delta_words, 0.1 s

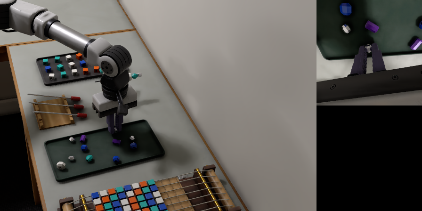R -56 903 989, 1 100 0, -86 1 -51, 12. Base. Camera 930, 5 64 77, 100 -7 0

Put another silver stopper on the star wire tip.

R left 2 up 36 away 7 ccw 1 tipleft 1 close 12 B500500500
